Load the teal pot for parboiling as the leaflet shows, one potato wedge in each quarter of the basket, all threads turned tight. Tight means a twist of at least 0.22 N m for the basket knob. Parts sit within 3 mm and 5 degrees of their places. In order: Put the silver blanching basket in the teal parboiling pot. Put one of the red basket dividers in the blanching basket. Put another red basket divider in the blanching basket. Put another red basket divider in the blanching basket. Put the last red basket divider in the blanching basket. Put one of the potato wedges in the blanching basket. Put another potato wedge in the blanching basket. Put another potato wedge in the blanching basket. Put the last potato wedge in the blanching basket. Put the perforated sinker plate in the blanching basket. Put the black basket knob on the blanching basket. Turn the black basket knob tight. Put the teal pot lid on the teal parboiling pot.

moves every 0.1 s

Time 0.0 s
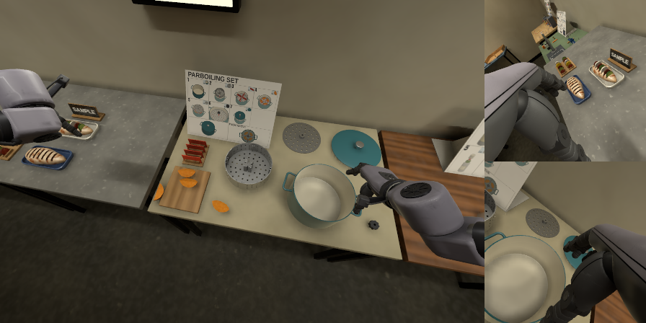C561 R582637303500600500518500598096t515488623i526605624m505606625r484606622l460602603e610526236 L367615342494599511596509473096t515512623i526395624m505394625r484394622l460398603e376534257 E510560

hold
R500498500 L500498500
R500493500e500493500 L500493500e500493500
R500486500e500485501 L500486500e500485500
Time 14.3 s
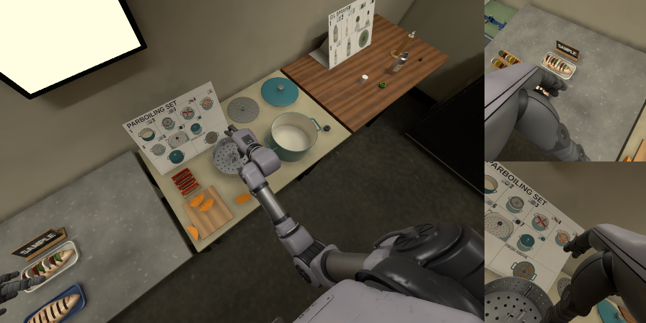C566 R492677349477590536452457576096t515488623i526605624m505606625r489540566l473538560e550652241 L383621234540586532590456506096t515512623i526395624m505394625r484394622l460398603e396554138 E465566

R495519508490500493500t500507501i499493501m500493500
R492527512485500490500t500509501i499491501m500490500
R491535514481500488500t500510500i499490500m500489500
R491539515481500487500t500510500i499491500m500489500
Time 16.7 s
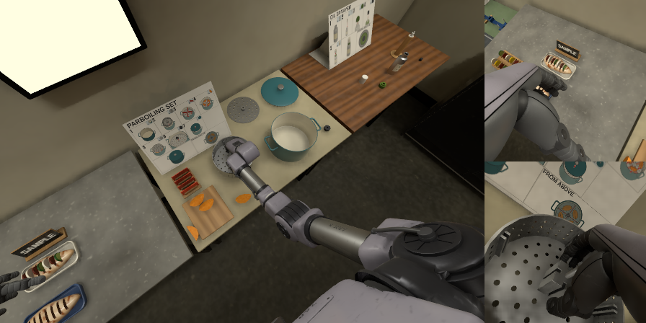C566 R488720356500600500447500584056t515511624i524582625m505583625r489540566l473538560e537645269 L383621234540586532590456506096t515512623i526395624m505394625r484394622l460398603e396554138 E465566

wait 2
Rt500502500i500498500m500498500
Rt500505500i500495500m500495500
Rm500495500
Rt500505500i500495500m500495500
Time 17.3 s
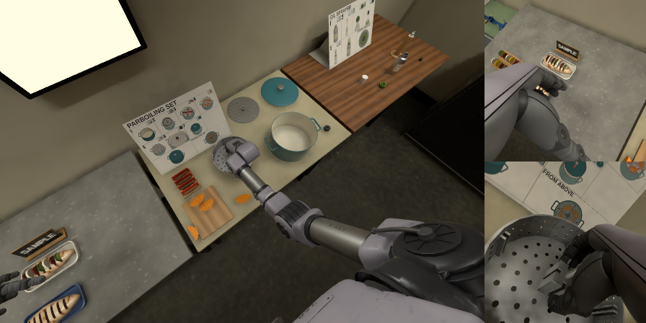C566 R488719356500600500446500584047t515516624i523577625m505578625r489540566l473538560e537645269 L382621234540586532590456506096t515512623i526395624m505394625r484394622l460398603e396554138 E465566

Rt500504500i500495500m500495500
Rt500504500i500495500m500495500
Rt500504500i500495500m500495500
Rt500504500i500495500m500495500
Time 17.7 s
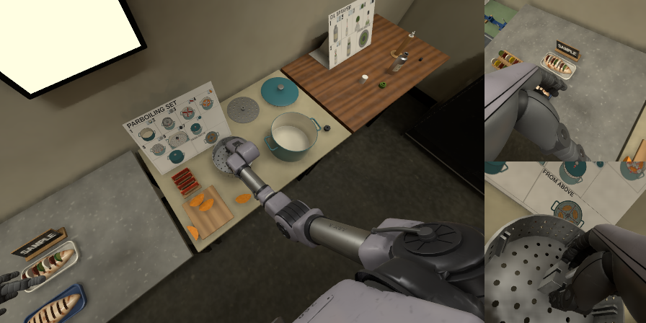C566 R488719356500600500446500584036t515521624i523571625m505572625r489540566l473538560e537645269 L382621234540586532590456506096t515512623i526395624m505394625r484394622l460398603e396554138 E465566

Rt500504500i500495500m500495500
Rt500504500i500501500m500499500
Rt500504499i500498499m500498499
Rt501513497i499493498m500494497r500500498l500500498
Rt501520494i499488497m500489496r500500497
Rt502521494i499488497m500488496r500500497l500500497
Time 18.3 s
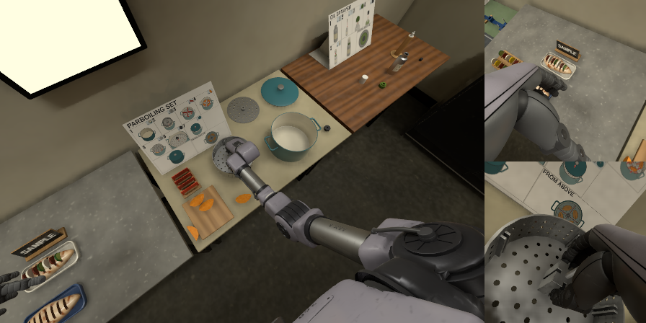C566 R488720356500600500446500584031t515524624i523570625m505570625r489540564l473538558e537645269 L382621234540586532590456506096t515512623i526395624m505394625r484394622l460398603e396554138 E465566

Rt502521494i499488497r500500497
Rr500500497l500500498
Rr500500497l500500498
Rr500501497l500500498
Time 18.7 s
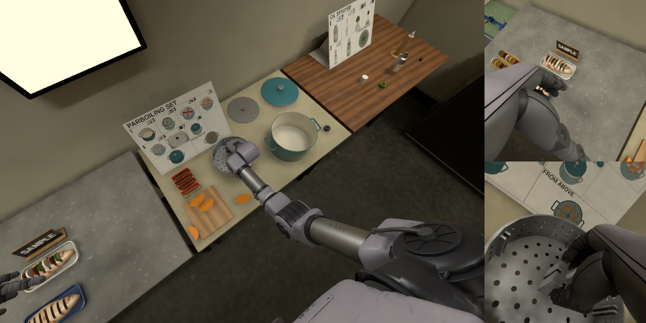C566 R488720356500600500446500584030t515524624i522569625m505569625r489540560l473538556e537645269 L382621234540586532590456506096t515512623i526395624m505394625r484394622l460398603e396554138 E465566

hold
Rr500501498l500501498
hold
Rr500501498l500501498
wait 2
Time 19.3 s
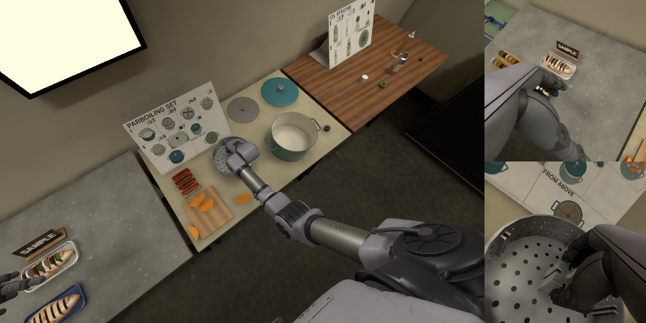C566 R488720356500600500446500584030t515524624i522569625m505569625r488542556l472539552e537645269 L382621234540586532590456506096t515512623i526395624m505394625r484394622l460398603e396554138 E465566

R501489500r500501499l500501499
R501477501
R502464503
R507457504
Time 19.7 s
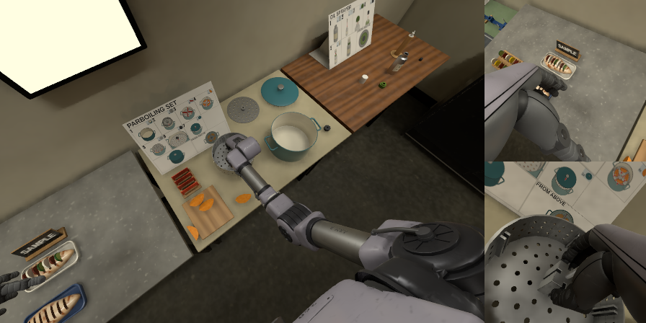C566 R489709356500600500447500585030t515524624i522569625m505569625r488543555l472540551e539646266 L382621234540586532590456506096t515512623i526395624m505394625r484394622l460398603e396554138 E465566

R520457507500501500500
R533463512500502500500
R541466515500502500500
R543468515500502500500
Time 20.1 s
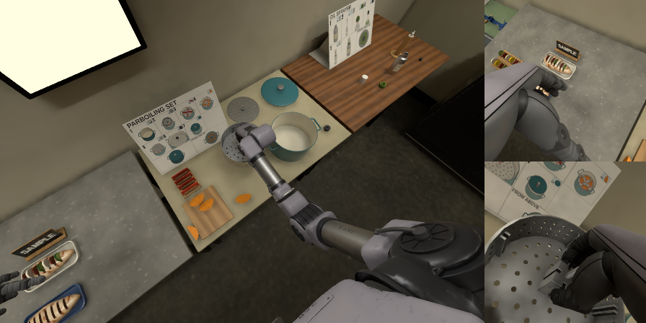C566 R503694361500600500449500586030t515524624i522569625m505569625r488543555l472540551e549648267 L382621234540586532590456506096t515512623i526395624m505394625r484394622l460398603e396554138 E465566

R543469515500502500500
R543471515499502500500
R545473517499502500500
R547478517500502500500
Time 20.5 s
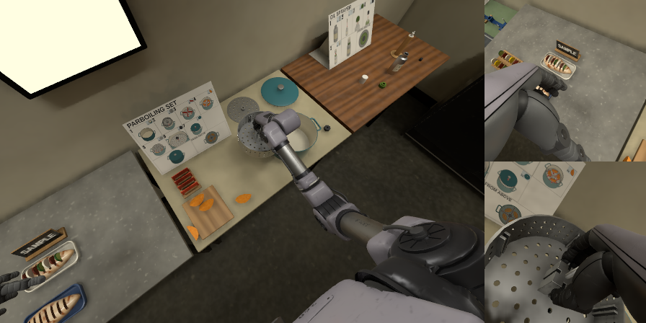C566 R522682367500600500451500587030t515524624i522569625m505569625r488543555l472540551e567647273 L382621234540586532590456506096t515512623i526395624m505394625r484394622l460398603e396554138 E465566

R548484516500502500500
R550488517500503500500
R550493518500503500500
R550497517500502499500
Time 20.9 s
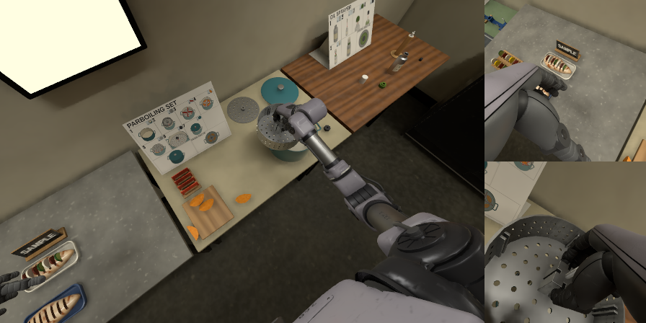C566 R544678375500600500454500589030t515524624i522569625m505569625r488543555l472540551e589640280 L382621234540586532590456506096t515512623i526395624m505394625r484394622l460398603e396554138 E465566

R550500517500502500500
R547503516500503500500
R535511512
R520521507
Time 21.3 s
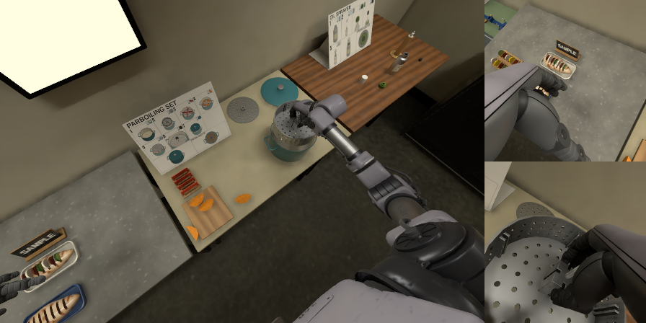C566 R561682380500600500457500590030t515524624i522569625m505569625r488543555l472540551e602631283 L383621234540586532590456506096t515512623i526395624m505394625r484394622l460398603e396554138 E465566

R508526503
R502525501
R500522501
R500523500
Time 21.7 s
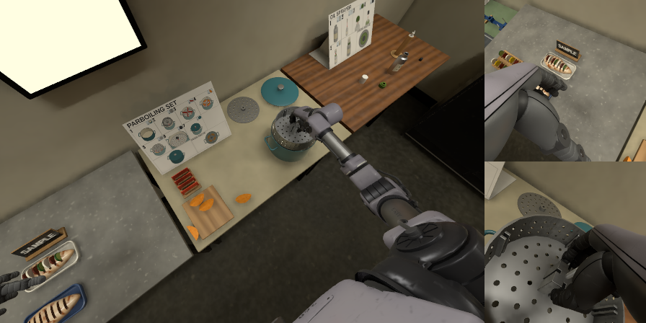C566 R563693381500600500457500590030t515524624i522569625m505569625r488543555l472540551e598634282 L383621234540586532590456506096t515512623i526395624m505394625r484394622l460398603e396554138 E465566

R500523500
R500522500
R500522501
R500523501
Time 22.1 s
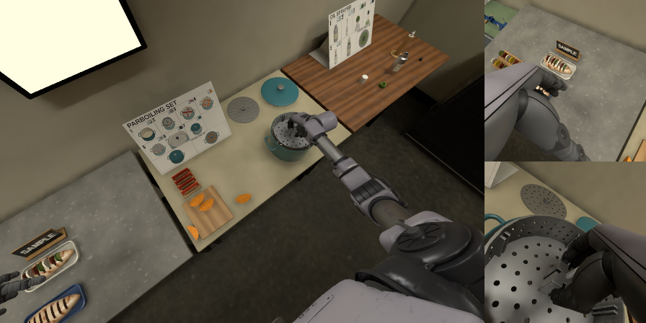C566 R563704381500600500457500590030t515524624i522569625m505569625r488543555l472540551e592637282 L383621234540586532590456506096t515512623i526395624m505394625r484394622l460398603e396554138 E465566

R500523500
R500522500
R500521500
R499518501
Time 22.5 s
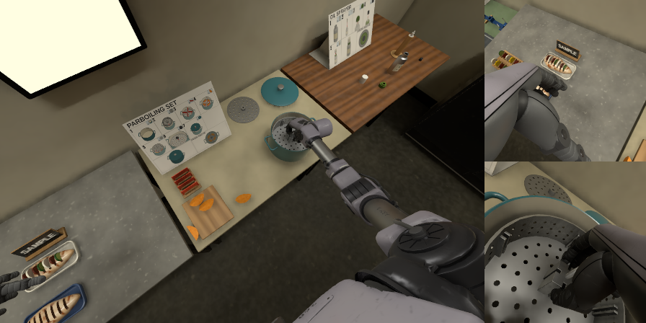C566 R563714381500600500457500590030t515524624i522569625m505569625r488543555l472540551e586638284 L383621234540586532590456506096t515512623i526395624m505394625r484394622l460398603e396554138 E465566

R500511501
hold
hold
R500498500
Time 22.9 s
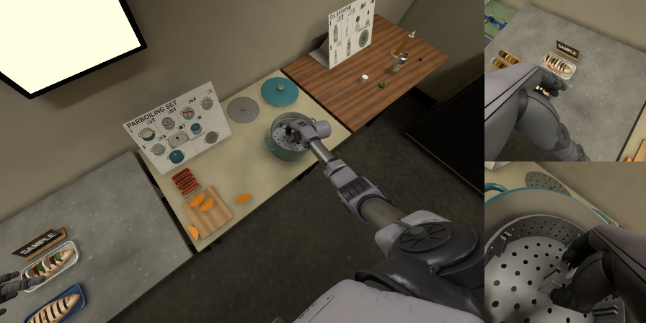C566 R563716381500600500457500590030t515524624i522569625m505569625r488543555l472540551e584639285 L382621234540586532590456506096t515512623i526395624m505394625r484394622l460398603e396554138 E465566

hold
R500500500
R500501500500501500500
R500502501
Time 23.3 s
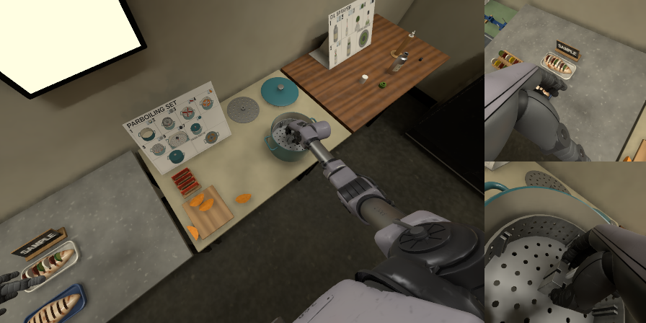C566 R563716381500600500458500591030t515524624i522569625m505569625r488543555l472540551e584639284 L382621234540586532590456506096t515512623i526395624m505394625r484394622l460398603e396554138 E465566

R500501501
R500501501
R500501500
R500501500
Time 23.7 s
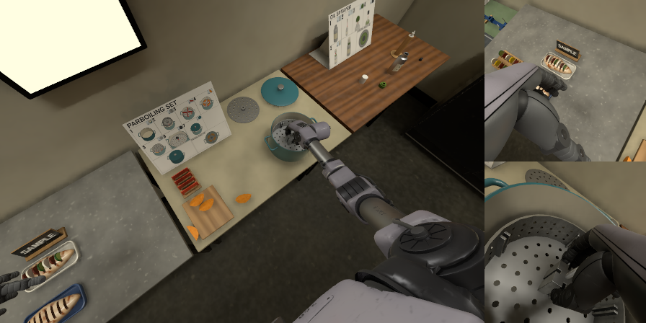C566 R562718380500600500458500591030t515524624i522569625m505569625r488543555l472540551e583639285 L382621234540586532590456506096t515512623i526395624m505394625r484394622l460398603e396554138 E465566

R500500501
hold
R500499501
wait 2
R500500500t502511498i500494499m500494499
Rt500501500i500499500m500499500
Rt500499500i500501500m500501500
hold
Rt500500499i500501500m500501500
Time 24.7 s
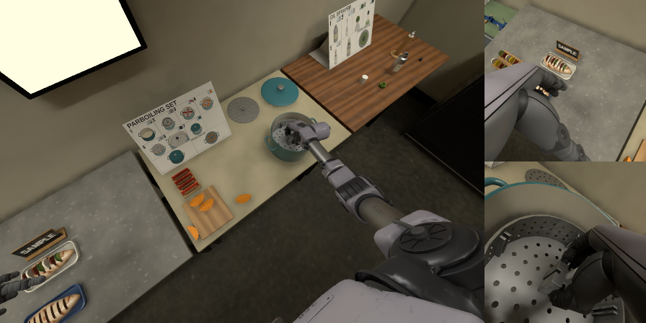C566 R562718381500600500458500591035t515521624i523571625m505571625r488543555l472540551e582639285 L383621234540586532590456506096t515512623i526395624m505394625r484394622l460398603e396554138 E465566

Rt500499500i500501500m500501500
Rt500496500i500505500m500506500r500500501
Rt500494500i501507500m500507500r500498505l500499504
Ri500505500r500499505
Rt500498500r500499505l500499505
